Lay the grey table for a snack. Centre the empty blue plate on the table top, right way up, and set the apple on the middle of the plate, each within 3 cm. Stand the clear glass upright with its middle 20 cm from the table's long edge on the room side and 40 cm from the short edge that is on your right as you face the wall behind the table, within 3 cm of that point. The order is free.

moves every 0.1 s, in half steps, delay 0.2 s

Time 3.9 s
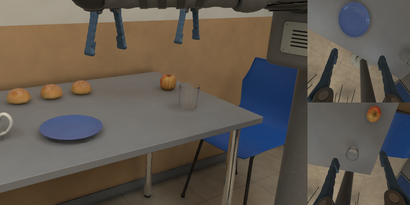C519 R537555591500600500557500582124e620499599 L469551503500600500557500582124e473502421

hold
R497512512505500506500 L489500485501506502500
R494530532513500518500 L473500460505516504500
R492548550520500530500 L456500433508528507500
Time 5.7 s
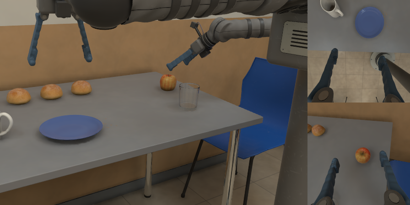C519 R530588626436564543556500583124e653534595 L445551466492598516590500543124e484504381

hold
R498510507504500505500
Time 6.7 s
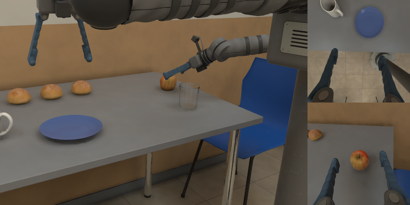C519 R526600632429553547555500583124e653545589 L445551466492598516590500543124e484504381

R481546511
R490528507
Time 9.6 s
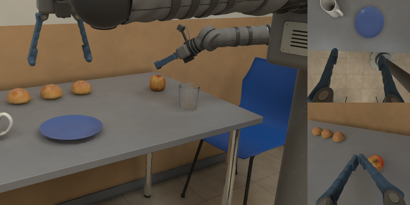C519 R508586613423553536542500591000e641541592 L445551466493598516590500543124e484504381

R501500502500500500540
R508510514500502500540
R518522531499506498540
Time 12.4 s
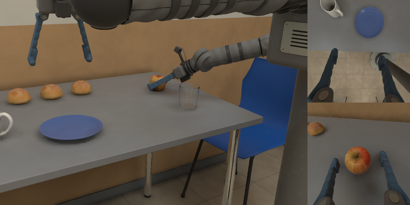C519 R508611631426554540548500588124e633548586 L445551466492598516590500543124e484504381

R500500500
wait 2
R500500500500500500460
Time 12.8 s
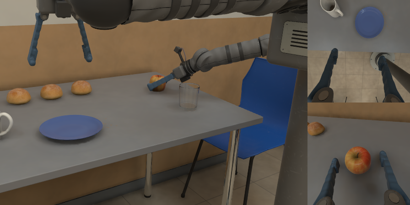C519 R509611631426554540548500588124e633548586 L445551466493598516590500543124e484504381

R500500500500500500460
R500500500500500500460
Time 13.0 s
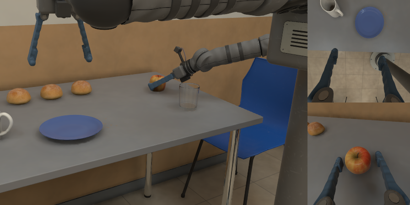C519 R508611631426554540548500588086e633548586 L445551466493598516590500543124e484504381

R500500500500500500460
R500500500500500500460
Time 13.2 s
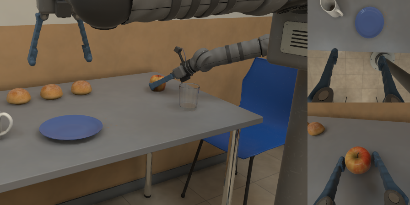C519 R508611631426554540548500588084e633548586 L445551466492598516590500543124e484504381

R500498500500500500490
R499480498500500500490
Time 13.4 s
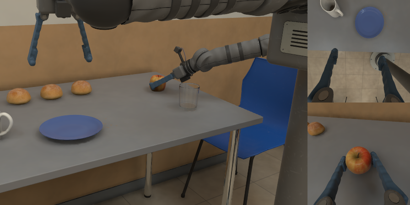C519 R508611631426554540548500588071e633548586 L445551466492598516590500543124e484504381

R496454495500500500490
R488424484500496500500
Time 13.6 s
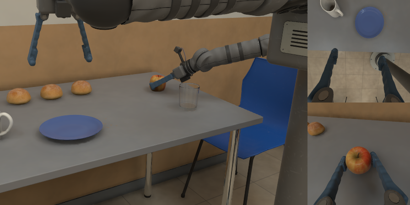C519 R508611631426554540548500588070e633548586 L445551466493598516590500543124e484504381

R480404465500490500500
R467404442500486500500
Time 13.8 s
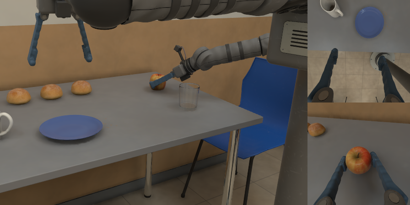C519 R508609631426555540548500588070e634547587 L445551466493598516590500543124e484504381

R456414420500484500500e490462520
R446434403500482500500e476476508
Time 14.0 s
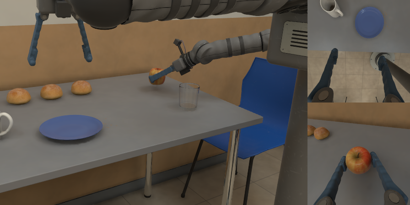C519 R507601629426554539546500589070e635543589 L445551466493598516590500543124e484504381

R440450395500482503500e466488500
R437468387500482503500
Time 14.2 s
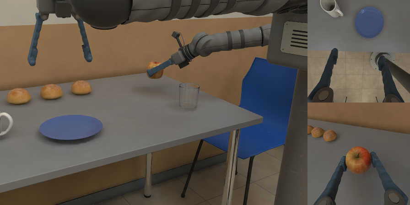C519 R504593622424554535542500591070e635540591 L445551466493598516590500543124e484504381

R435478384500482503500
R435488384500482500500
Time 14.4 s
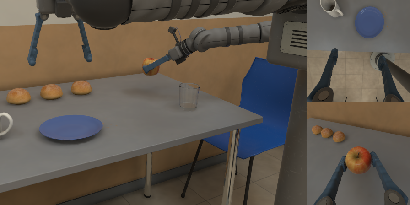C519 R499588613422554531537500593070e632538592 L445551466493598516590500543124e484504381

R436494383500482500500
R436498383500482500500e438512473
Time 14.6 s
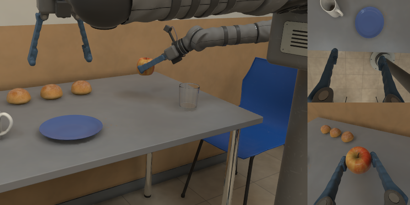C519 R493586603420554527532500595070e628539590 L445551466493598516590500543124e484504381

R436498383500482503500e437510469
R435498384500482503500e434508467
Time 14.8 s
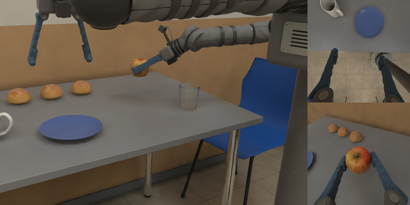C519 R487585593419554522527500596070e623540588 L445551466492598516590500543124e484504381

R436500383498482501500e433508463
R436500383500482500500e430506459
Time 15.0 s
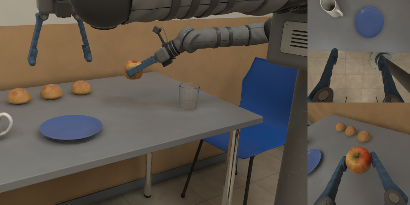C519 R482585583417553518521500598070e617542585 L445551466492599516590500543124e484504381

R438500382500484500500e430506455
R436500383501484502500e430504452
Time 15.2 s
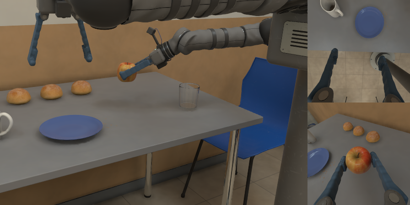C519 R476585573416553513516501599070e612542582 L445551466492599516590500543124e484504381

R436498383501484502500
R436500383501482502500
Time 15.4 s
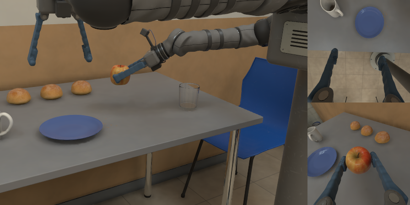C519 R470585562416553509511500599070e606543579 L445551466492599516590500543124e484504381

R436500383500482500500
R436504383498482501500
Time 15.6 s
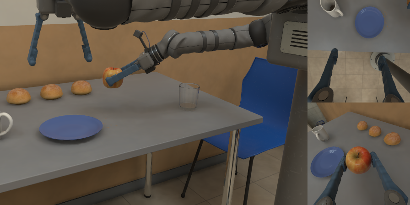C519 R465586552415553505506500600070e599543574 L445551466492599516590500543124e484504381

R437510385500482500500e430490432
R440522385501482502500e432490424
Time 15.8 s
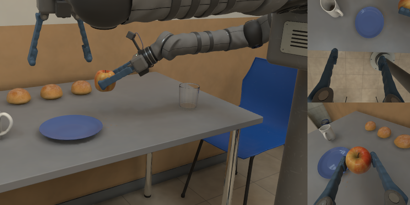C519 R459586542415553500500500600070e593543569 L445551466492599515590500543124e484504381

R441532389501484502500e434488417
R447552397498484501500
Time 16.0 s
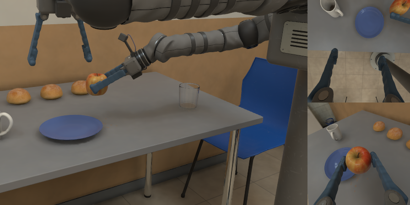C519 R453586531415552496495500600070e587542563 L445551466492599515590500543124e484504381

R454568410498484501500
R468576436500486500500
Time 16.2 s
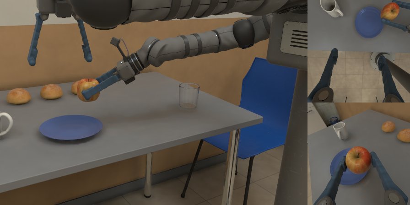C519 R448589521415552491490500599070e581541556 L445551466492599515590500543124e484504381

R483574463500490500500
R492552486
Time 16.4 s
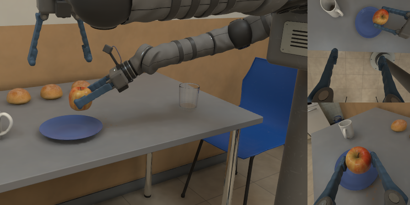C519 R443595513416552487485500599070e576541547 L445551466492599515590500543124e484504381

R498528497500498500500
hold
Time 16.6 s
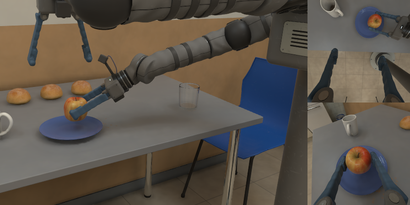C519 R441601508416552484481500598070e572541540 L445551466492599516590500543124e484504381

hold
hold
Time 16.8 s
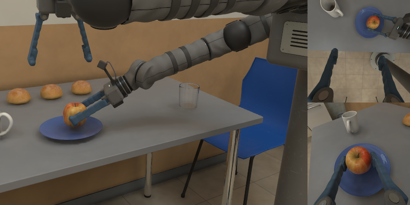C519 R441604508416552483480500598070e571541538 L445551466492598516590500543124e484504381

R501512502
R501522502
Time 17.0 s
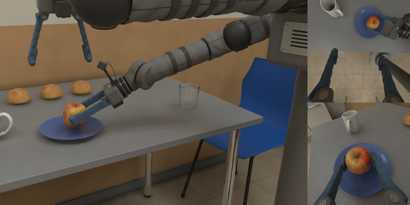C519 R441605508416552483480500598070e571541537 L445551466492598516590500543124e484504381

R503528500
R501524502
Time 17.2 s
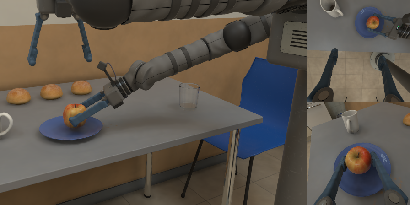C519 R441606508416552483480500598070e571541537 L445551466492598516590500543124e484504381

hold
hold
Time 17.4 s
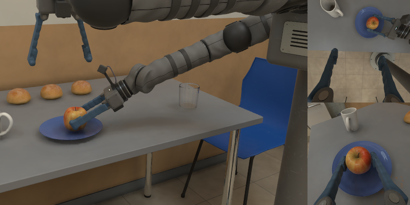C519 R441608508416552483480500598070e571541535 L445551466492598516590500543124e484504381

R500500500
hold
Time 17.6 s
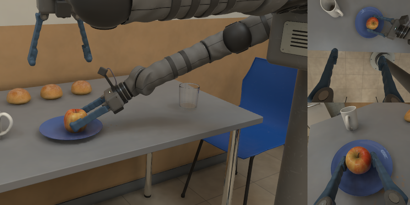C519 R441609508416552483480500598070e571541534 L445551466492598516590500543124e484504381

hold
R500500500500500500540
R500500500500500500540
R500500500500500500540
